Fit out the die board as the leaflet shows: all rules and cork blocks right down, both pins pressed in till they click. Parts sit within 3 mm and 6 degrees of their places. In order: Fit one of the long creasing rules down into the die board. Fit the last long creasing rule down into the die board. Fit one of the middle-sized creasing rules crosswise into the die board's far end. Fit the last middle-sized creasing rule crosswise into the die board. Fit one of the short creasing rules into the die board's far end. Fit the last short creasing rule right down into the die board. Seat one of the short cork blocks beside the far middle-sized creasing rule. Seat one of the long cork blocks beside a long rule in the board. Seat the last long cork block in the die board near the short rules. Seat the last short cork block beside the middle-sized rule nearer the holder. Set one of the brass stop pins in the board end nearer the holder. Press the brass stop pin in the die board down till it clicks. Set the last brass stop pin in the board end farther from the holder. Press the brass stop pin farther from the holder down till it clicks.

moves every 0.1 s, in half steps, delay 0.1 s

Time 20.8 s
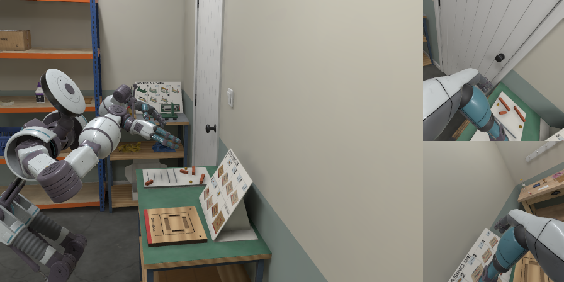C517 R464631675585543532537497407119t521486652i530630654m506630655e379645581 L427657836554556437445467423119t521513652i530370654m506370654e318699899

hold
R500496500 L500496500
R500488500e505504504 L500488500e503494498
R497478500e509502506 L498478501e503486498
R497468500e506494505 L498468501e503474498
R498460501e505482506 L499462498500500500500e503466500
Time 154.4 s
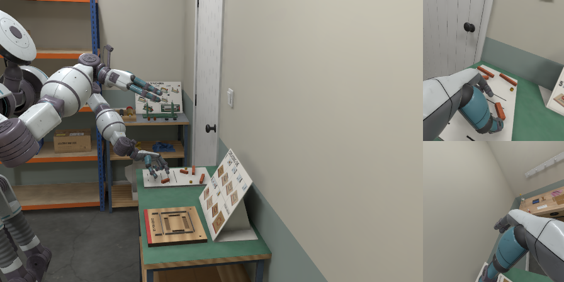C517 R451573632585543532537497407119t521486652i530630654m506630655e360599544 L442714779555567451433500425041t521484654i521400655m509446593e326620855

L511504492
L520506483
L523506478
L520512480
L515516486
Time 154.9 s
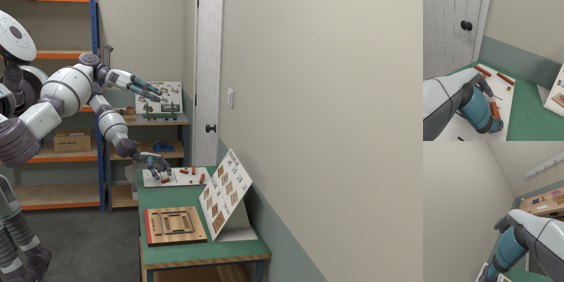C517 R451573632585543532537497407119t521486652i530630654m506630655e360599544 L446715776555567450433500425041t521484654i521400655m509446593e330622854

L508516494
L502512499e499518496
L500512500
L498510501
L500504500e494512499
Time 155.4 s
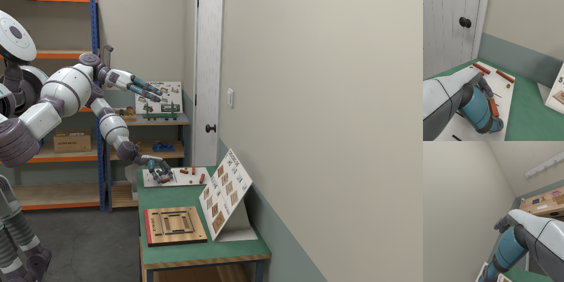C517 R451573632585543532537497407119t521486652i530630654m506630655e360599544 L447719774555567451433500425041t521484654i521400655m509446593e332626852

L500504500e492514499
hold
hold
hold
hold
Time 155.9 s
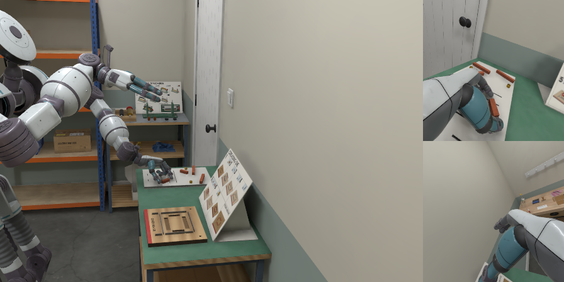C517 R451573632585543532537497407119t521486652i530630654m506630655e360599544 L447720775555567451434500425041t521484654i521400655m509446593e331628852

Lt500496500i500502500
Lt500493500i500505500
hold
Lt500495500i500505500
Lt500496500i500506500
Li501506500
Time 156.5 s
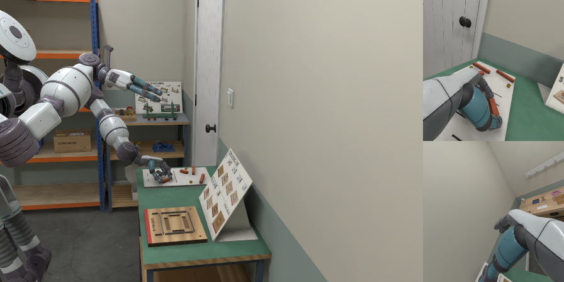C517 R451573632585543532537497407119t521486652i530630654m506630655e360599544 L447719775555567451434500425030t521477654i521406655m509446593e331628852

Lt500496500i500503500
Lt501497499i501504499m500500499
Lt501494499i501507499m500500496
Lt501494499i501508499
Lt501492499m500500496
Lm500500496
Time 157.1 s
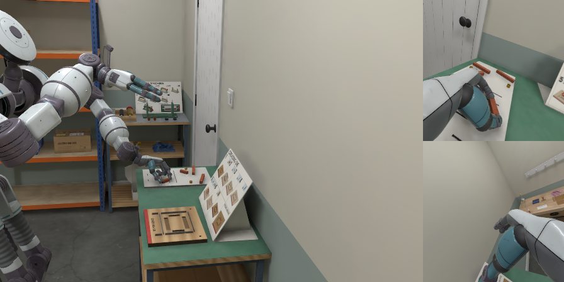C517 R451573632585543532537497407119t521486652i530630654m506630655e360599544 L447719775555567451434500425027t521476653i522409655m509446589e331628852

Lm500500496
Li501508499m500500496
hold
Lm500500496
L500490500
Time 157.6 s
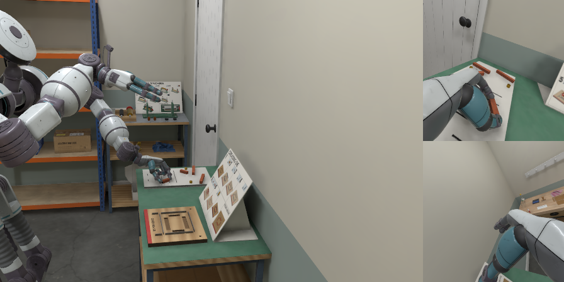C517 R451573632585543532537497407119t521486652i530630654m506630655e360599544 L447719775555567451434500425027t521475653i522409655m509446584e331628852

L500478497m500500497
L503466490m500499498
L505462476500502500500
L511464454500506500500
L517470433500510500500
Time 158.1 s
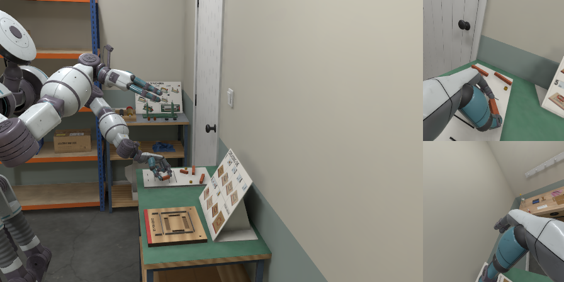C517 R451573632585543532537497407119t521486652i530630654m506630655e360599544 L448714772555567450433500426028t521475653i522409655m509445579e331626852

L522478412500512500500e551510478
L523482401500514500500e560514470
L526482394500516500500e564518465
L526484394500516500500e563520461
L525488392500516500500e565520457
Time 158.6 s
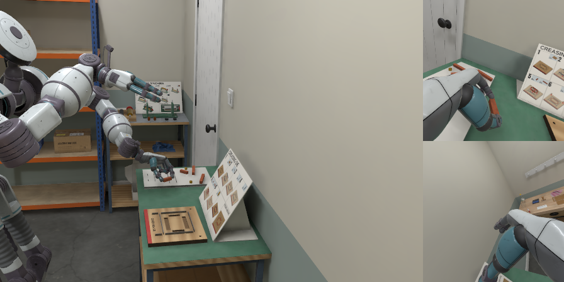C517 R451573632585543532537497407119t521486652i530630654m506630655e360599544 L452708750550567445426500433028t521475653i522409655m509445579e343629846

L525490392500516500500e566518451
L526490391500516500500e566518448
L526492391500516500500e567516446
L526496391500516500500e566518444
L526494391499516498500e565514440
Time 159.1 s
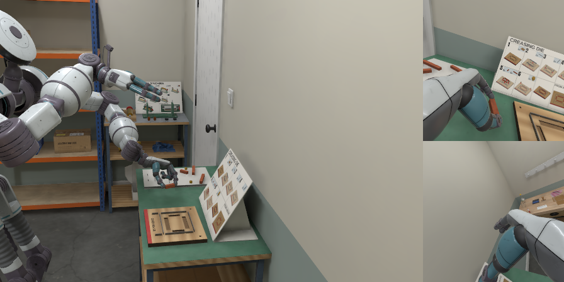C517 R451573632585543532537497407119t521486652i530630654m506630655e360599544 L458705721541567438417500445028t521475653i522409655m509445579e360634834

L527494393499516498500e562512436
L525496392500516500500e562510432
L525498392500514500500e559510429
L526498391500514500500e558510427
L526500391500516500500e556508424
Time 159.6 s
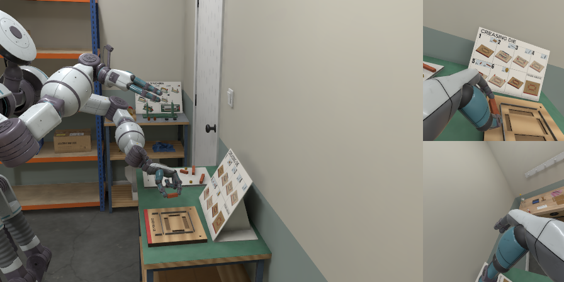C517 R451573632585543532537497407119t521486652i530630654m506630655e360599544 L465704693532567433410500457028t521475653i522409655m509445579e376637817

L526502391500516500500e553506421
L527502393502516499500e549504419
L524506395502514499500e545504417
L523510401500514500500e541506420
L522510409499512498500e536504424
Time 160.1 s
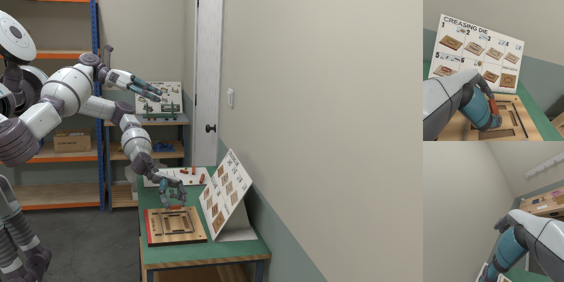C517 R451573632585543532537497407119t521486652i530630654m506630655e360599544 L471705664522567430405500470028t521475653i522409655m509445579e389638796

L520514423500510500500
L517516435500508500500
L511524454500506500500
L504530472
L502526489
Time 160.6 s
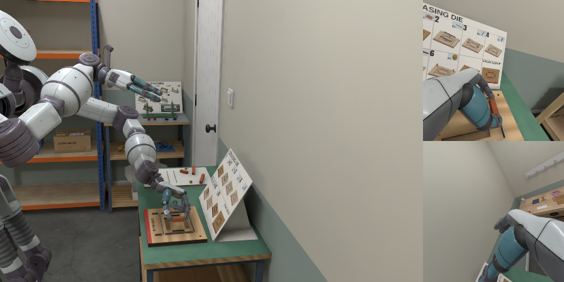C517 R451573632585543532537497407119t521486652i530630654m506630655e360599544 L475709645516567428402500479028t521475653i522409655m509445579e395640779

L502520499e498510494
L500512500
L500506500
hold
hold
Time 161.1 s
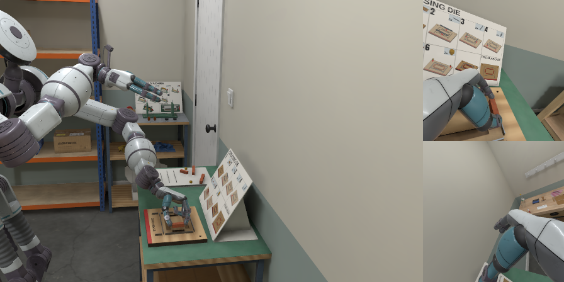C517 R451573632585543532537497407119t521486652i530630654m506630655e360599544 L475714643516567427402500479028t521475653i522409655m509445579e395643776

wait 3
L501502502
L502506503
L502510503501502502500
L502510503
L502510503503500500500
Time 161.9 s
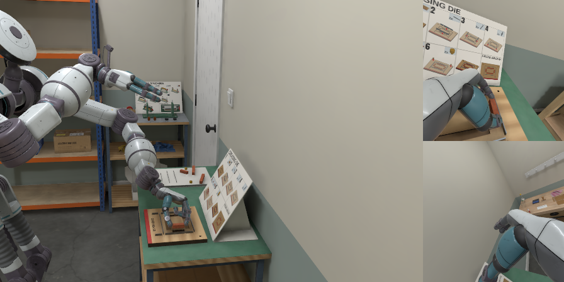C517 R451573632585543532537497407119t521486652i530630654m506630655e360599544 L475715644515567428402500479028t521475653i522409655m509445579e395643776

L500512500
L499510498
L500508500
L501508502
L501508502
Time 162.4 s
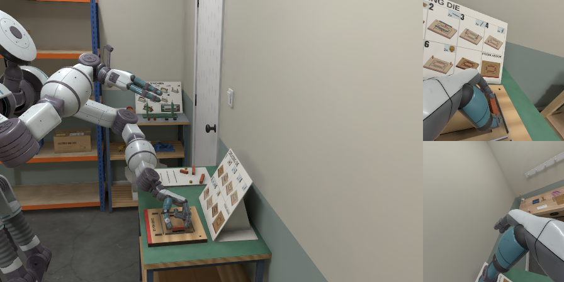C517 R451573632585543532537497407119t521486652i530630654m506630655e360599544 L476718644515568429402500479028t521475653i522409655m509445579e395645776

L500506500
L500506500
L500506500
L500506500
L500504500
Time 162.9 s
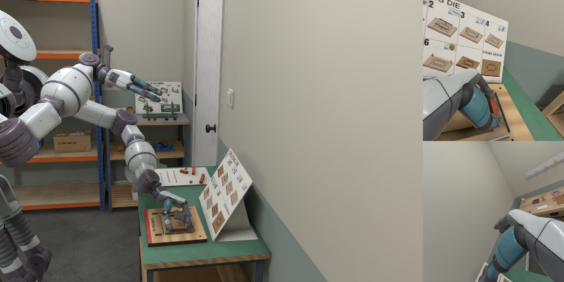C517 R451573632585543532537497407119t521486652i530630654m506630655e360599544 L476719644515568428402500479028t521475653i522410655m509445579e394646775

hold
hold
Lt500495499i501505499m500500499
L500502500500500500500t500498500i500502500m500500499
Lt500501500i500499500m500500501
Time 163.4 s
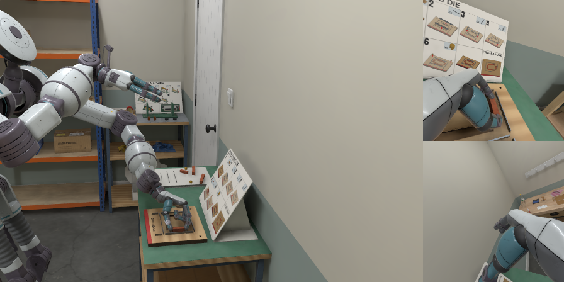C517 R451573632585543532537497407119t521486652i530630654m506630655e360599544 L476719644515568428402500479028t522475653i522409655m509445579e394646775

L500500497m500500501
Lt500501500i500499500
L500500500t500501500i500499500
Lt499503500i499497500
Lt499506500i499494500m500501504
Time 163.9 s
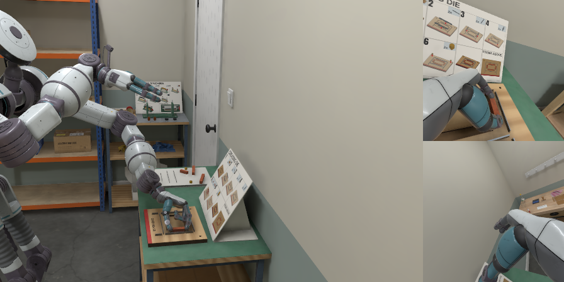C517 R451573632585543532537497407119t521486652i530630654m506630655e360599544 L476719644515568428402500479031t523477653i522407655m509445580e394646775

Lt499507500i499494500m500500507
Lt499503500i499495500m500500507
Lm500500507
Li500498499m500501506
Li500499499
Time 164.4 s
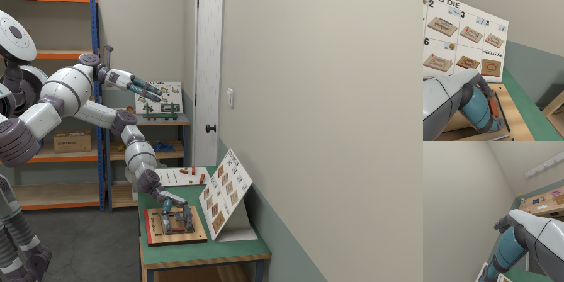C517 R451573632585543532537497407119t521486652i530630654m506630655e360599544 L476719644515568428402500479039t522483653i521401655m509445589e394646775

Lt499499500i500500499m500500503
Lt500496499i501503500m500500501
Lt500495499i501505500m500500499
L502490499t499504501i500496502m500500499e506488501
L500478500t499522502i499480502e506480505
L498466511t500531499i500469498m500500501e505476516
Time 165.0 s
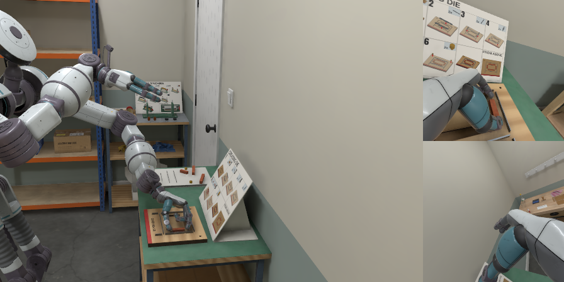C517 R451573632585543532537497407119t521486652i530630654m506630655e360599544 L476719644515568428402499479036t522480653i522402655m509446592e395645775

L495464526500496500500t501525497i501476496e500476530
L493468548500490500500t500514497i501488497e491484544
L492474570500484500500e480492557
L493478588498478501500e473496567
L491484599498476501500e470500570
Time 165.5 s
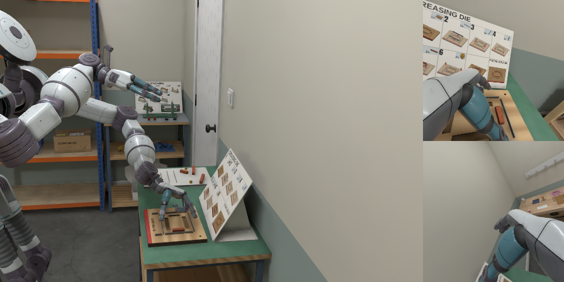C517 R451573632585543532537497407119t521486652i530630654m506630655e360599544 L475711654520568430404500473085t521514652i522371653m509446593e393641784

L493488605500474500500e465502571
L495488608500472500500e464500566
L497490607500472500500e464498562
L497492607500472500500e464498559
L500492607500472500500e463496555
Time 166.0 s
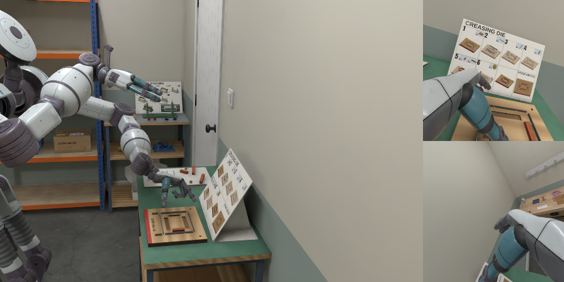C517 R451573632585543532537497407119t521486652i530630654m506630655e360599544 L474707681536568436413500451085t521514652i522371653m509446593e385641802

L501496609500470500500e464496552
L504496609500470500500e466494548
L504498609500472500500e468496544
L508496608500472500500e468494541
L508498608500470500500e470494537
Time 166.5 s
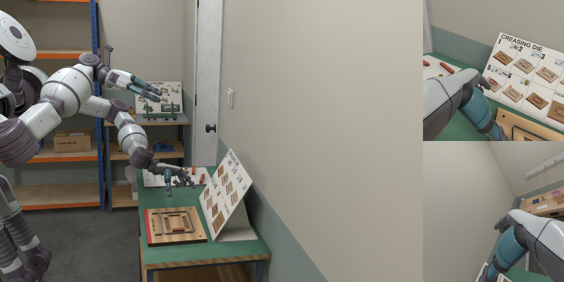C517 R451573632585543532537497407119t521486652i530630654m506630655e360599544 L475705709551567447428499431085t521514652i522371653m509446593e375639816

L509500606500470500500e472494533
L511502606500472500500
L514500606502472499500e463516527
L514502606502470499500
L516504605500470500500
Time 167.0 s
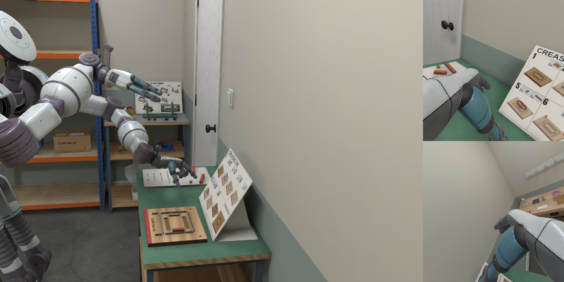C517 R451573632585543532537497407119t521486652i530630654m506630655e360599544 L479705741564567463450500413085t521514652i522371653m509446593e365640826

L519504606500470500500e482498516
L520506605502472499500
L519508600502472499500e479518508
L519512596500472500500
L518512589500474500500
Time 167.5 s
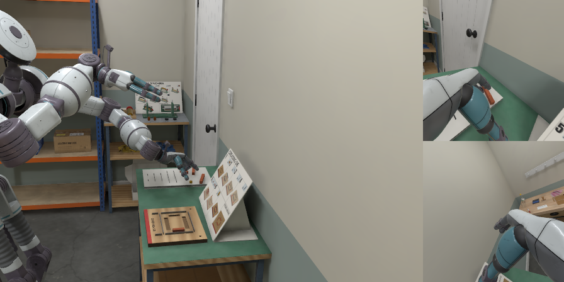C517 R451573632585543532537497407119t521486652i530630654m506630655e360599544 L484706765571567478471500404085t521514652i522371653m509446593e361641829

L519512576502480499500
L515518561502484499500
L512524543500488500500e493528490
L509528526500492500500e494530489
L504526512
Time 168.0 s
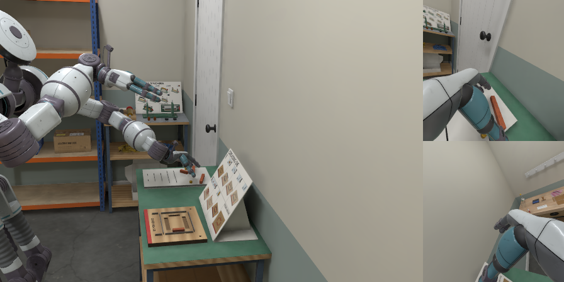C517 R451573632585543532537497407119t521486652i530630654m506630655e360599544 L488710784574567490487499401085t521514652i522371653m509446593e358646829

L501520502
L500510500
hold
hold
L500500500
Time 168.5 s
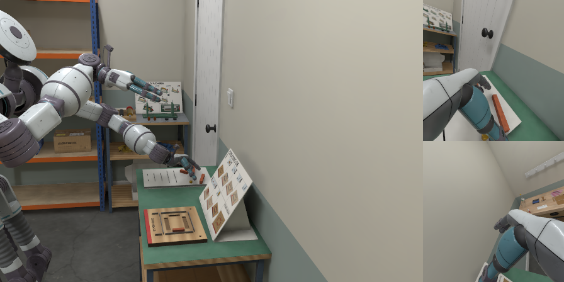C517 R451573632585543532537497407119t521486652i530630654m506630655e360599544 L489714786574567491489500401085t521514652i522371653m509446593e358649828

hold
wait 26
Le495514496
L502500499e484534492
Le476550488
Le474554485
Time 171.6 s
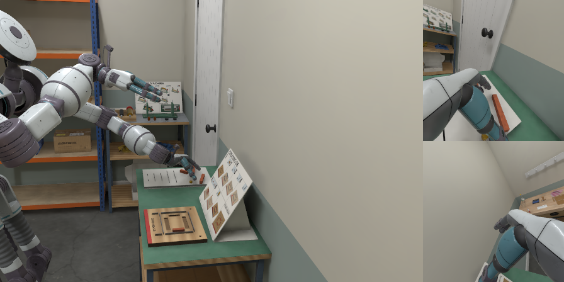C517 R451573632585543532537497407119t521486652i530630654m506630655e360599544 L489715786574567491489499401085t521514652i522371653m509446593e357652827

Le474556482
Le473556477
L500500500e472556476
Le474556472
Le473558467
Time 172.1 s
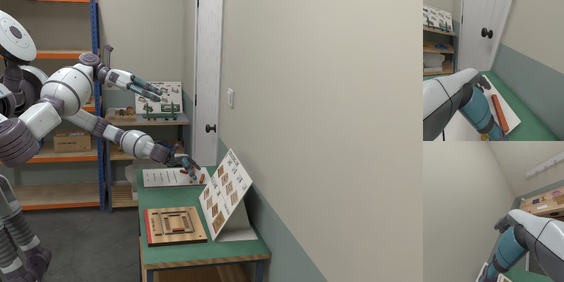C517 R451573632585543532537497407119t521486652i530630654m506630655e360599544 L489714786573567491488499401085t521514652i522371653m509446593e350666822

L500500497e473560463
Le475558459
Le475558456
Le477558452
Le476558448
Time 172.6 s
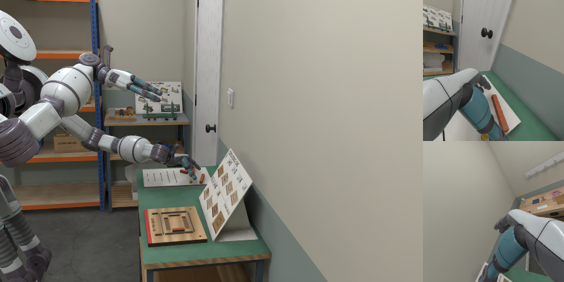C517 R451573632585543532537497407119t521486652i530630654m506630655e360599544 L489714786573568491488499401085t521514652i522371653m509446593e343680813

L500500500e482544456
hold
hold
hold
hold
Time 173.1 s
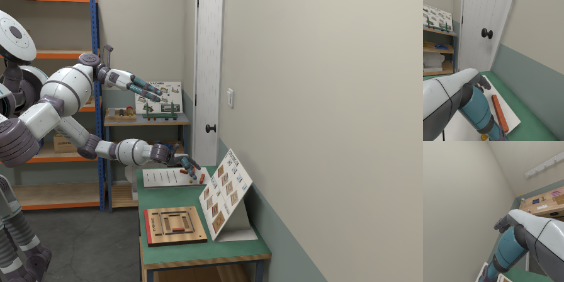C517 R451573632585543532537497407119t521486652i530630654m506630655e360599544 L489714786574567491489499401085t521514652i522371653m509446593e340688805

hold
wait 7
L507502500
L516506501
L524508499502500499500
L529510499502498499500
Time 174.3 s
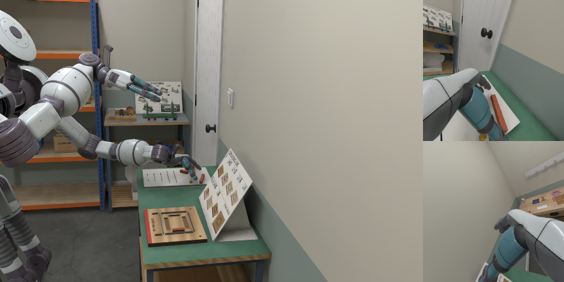C517 R451573632585543532537497407119t521486652i530630654m506630655e360599544 L490715786574567491489499401085t521514652i522371653m509446593e341688804

L526514498
L520518500
L508518501
L503514500
L500510500
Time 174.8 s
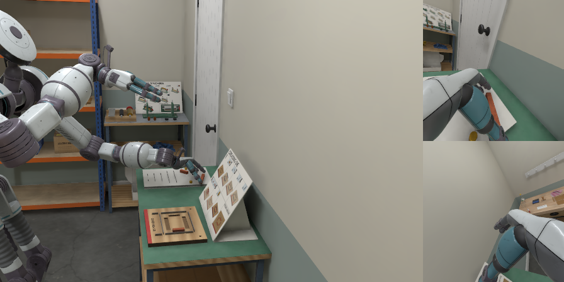C517 R451573632585543532537497407119t521486652i530630654m506630655e360599544 L496719786574567492490500401085t521514652i522371653m509446593e345689800

L498510501
L500508500
hold
hold
hold
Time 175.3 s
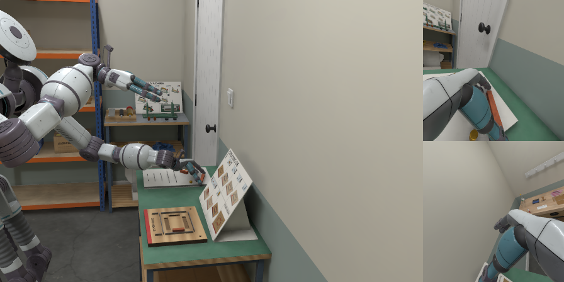C517 R451573632585543532537497407119t521486652i530630654m506630655e360599544 L496721786574567492490500401085t521514652i522371653m509446593e345689799

hold
Lt500494502i499505502
Lt500490502i499511502
Lt500491501
Li500506500
Lt500498501i500502501
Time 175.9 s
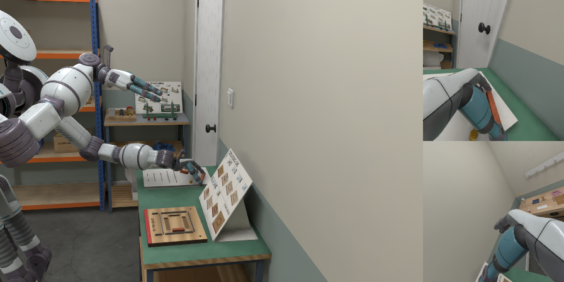C517 R451573632585543532537497407119t521486652i530630654m506630655e360599544 L496721786574567492490500401074t521507653i521379654m509446593e345689799

Lt500495502i501505502m500500497
Lt500494502i501506502m500501496
Lt500493501i501507501m500500496
Li500507501m500500496
Lm500500496
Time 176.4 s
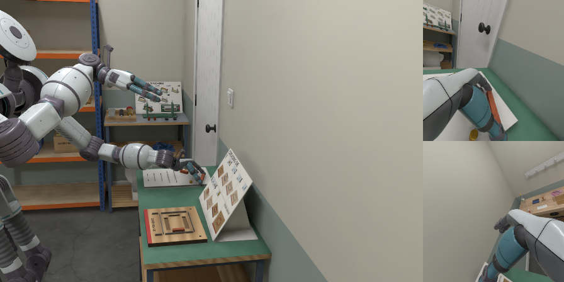C517 R451573632585543532537497407119t521486652i530630654m506630655e360599544 L496721786574567492490500401073t521507654i522380655m509446588e345689799

Lm500500496
hold
L500494500m500500496
L497482500e503494508
L493470498m500500497e500492513
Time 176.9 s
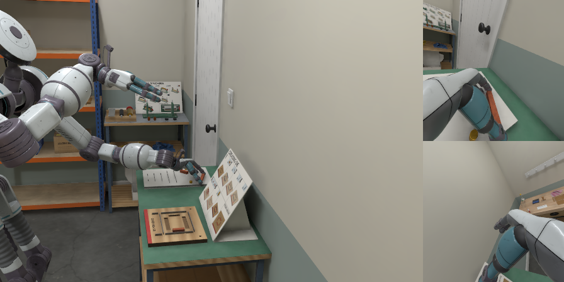C517 R451573632585543532537497407119t521486652i530630654m506630655e360599544 L496720786574567492490500401073t521507653i521380655m509446582e345689799

L486462498m500499498e496492515
L479460495e490496517
L475464496m500498498e487496517
L476474495
L485480496
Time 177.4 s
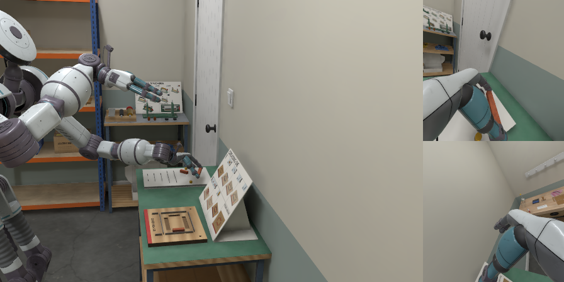C517 R451573632585543532537497407119t521486652i530630654m506630655e360599544 L491711785574567493490500401074t521507653i521380655m509444579e343688803

L490490497
hold
hold
hold
L497500490
L493500478500498500500
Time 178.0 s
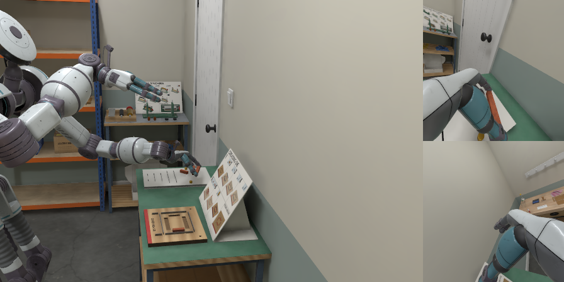C517 R451573632585543532537497407119t521486652i530630654m506630655e360599544 L490709784574567492490500401074t521507653i521380655m509444578e342688804

L487500460500496500500
L484500447500494500500e505514474
L479502431500492500500e508518464
L475500419500490500500e512524452
L469500404500488500500e514528435
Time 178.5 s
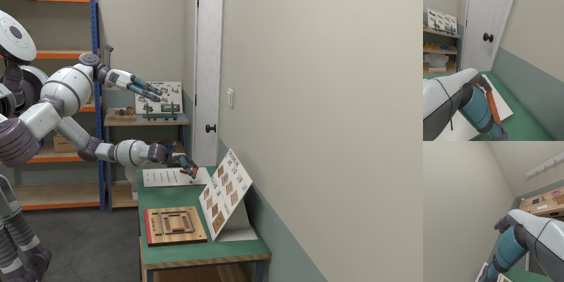C517 R451573632585543532537497407119t521486652i530630654m506630655e360599544 L485709772575566496494500400074t521507653i521380655m509444578e343692796

L466500393500486500500e517528425
L465498389500484500500e520526416
L466502386501484502500e521526410
L466500386501484502500e522522409
L466500386500484500500e519518409
